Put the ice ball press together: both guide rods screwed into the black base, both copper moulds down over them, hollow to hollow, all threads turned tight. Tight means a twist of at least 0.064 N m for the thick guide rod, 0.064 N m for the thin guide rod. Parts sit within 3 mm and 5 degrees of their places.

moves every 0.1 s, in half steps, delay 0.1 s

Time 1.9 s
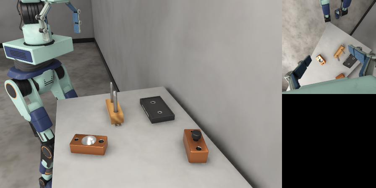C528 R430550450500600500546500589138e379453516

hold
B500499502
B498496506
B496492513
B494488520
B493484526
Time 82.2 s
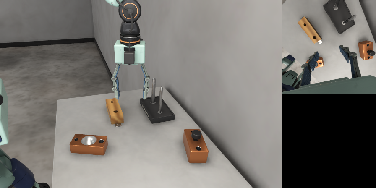C528 R487594418501600501599499514085e421464407

R420536439500402500500
R422540439500404500500
R422544441498404502500
R427546446498406502500
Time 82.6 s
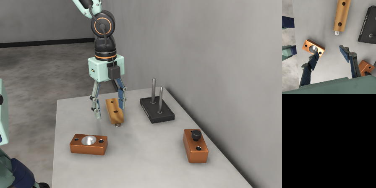C528 R470602405501600501565499576085e420460396

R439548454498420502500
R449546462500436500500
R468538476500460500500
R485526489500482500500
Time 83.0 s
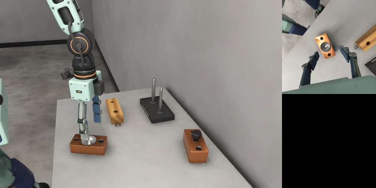C528 R458612396501600501515499599085e425461391

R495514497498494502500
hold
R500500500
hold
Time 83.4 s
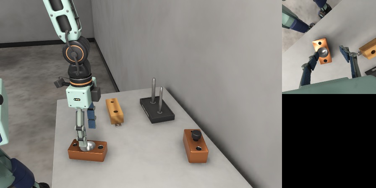C528 R457615395500600500510500599085e427462391

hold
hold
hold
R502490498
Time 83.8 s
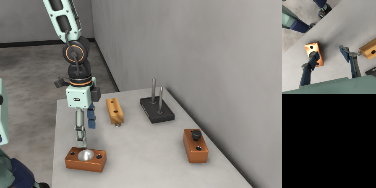C528 R457615395500600500511500599085e427462391

R502482489
R504476469500502500500
R505476446500504500500
R506494429500506500500
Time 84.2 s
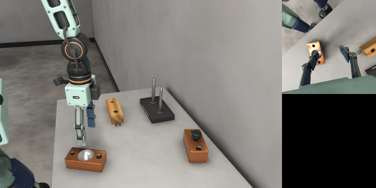C528 R457611390500600500512500599085e423459387

R505518425500506500500
R503542448500504500500
R501552475
R501548494
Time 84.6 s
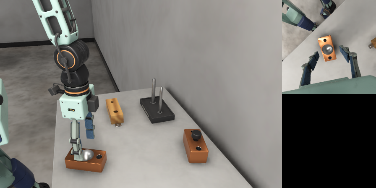C528 R458616377500600501515499599085e433464379

R500540500500502498487
R500526502
R500516500500500500460
R500508500500498500460
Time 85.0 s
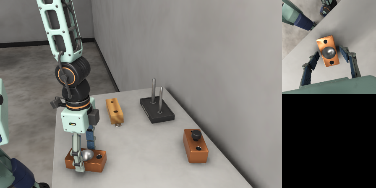C528 R458624377501600501516499599073e440468378

R500506500500500500460
R500502500500500500490
R500502500500500500490
R500502500500500500490
